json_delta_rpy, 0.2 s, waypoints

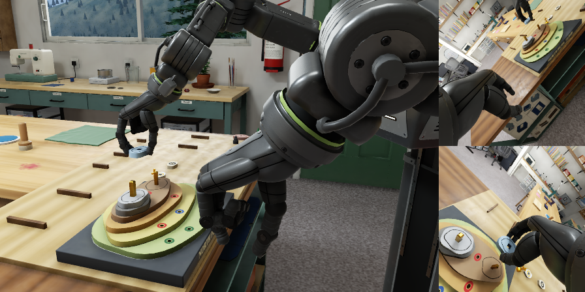R 595 -48 155, 0 0 -100, 89 -45 0, 30, tips 14 16 104, 20 59 106, 5 58 105, -8 35 51, -18 34 46. L 508 346 182, 0 0 -100, -73 68 0, 14, tips 12 -21 104, 13 -58 106, 6 -37 62, -8 -34 55, -18 -33 50. Base. Camera 599 630 366, -22 -93 -30, -97 23 1

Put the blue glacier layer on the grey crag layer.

{"right": {"position": {"x": 10.2, "y": 57.7, "z": -2.8}, "rotation": {"roll": 0.1, "pitch": -0.4, "yaw": 1.0}, "grip": 0.19, "thumb": {"thumb_x": 0.9, "thumb_y": 6.0, "thumb_z": -0.9}, "index": {"index_x": -1.2, "index_y": -4.7, "index_z": -0.7}, "middle": {"middle_x": 0.0, "middle_y": -1.9, "middle_z": -0.5}, "ring": {"ring_x": 0.0, "ring_y": 0.1, "ring_z": -0.1}, "little": {"little_x": 0.2, "little_y": 0.1, "little_z": 0.0}}, "left": {"position": {"x": 0.1, "y": -0.2, "z": 0.0}, "thumb": {"thumb_x": 0.1, "thumb_y": 0.2, "thumb_z": 0.0}, "index": {"index_x": -0.1, "index_y": 0.0, "index_z": 0.0}, "middle": {"middle_x": -0.2, "middle_y": 0.2, "middle_z": -0.5}, "ring": {"ring_x": -0.1, "ring_y": 0.0, "ring_z": -0.5}, "little": {"little_x": 0.2, "little_y": 0.0, "little_z": 0.1}}}
